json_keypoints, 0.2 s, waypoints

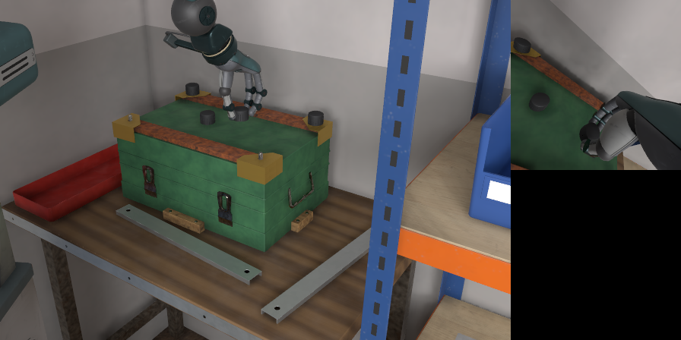R 455 -336 229, -1 0 -100, 75 -66 0, 26, tips 15 23 124, 21 65 126, 4 63 125. Base. Camera -583 -465 634, 88 9 -46, 9 -100 -1
{"arm": {"points": [455.7, -336.2, 348.7, 437.7, -321.4, 228.8, 471.8, -351.6, 228.6], "thumb": [15.1, 23.3, 124.2], "index": [21.0, 64.7, 125.8], "middle": [3.6, 63.2, 125.3]}, "base": [0.0, 0.0, 0.000]}

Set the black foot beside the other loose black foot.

{"arm": {"points": [481.1, -324.5, 339.6, 468.2, -315.2, 219.7, 492.0, -334.5, 219.5], "thumb": [16.0, 31.3, 122.2], "index": [20.9, 58.7, 123.7], "middle": [3.9, 61.4, 124.4]}, "base": [-0.1, 0.0, 0.000]}
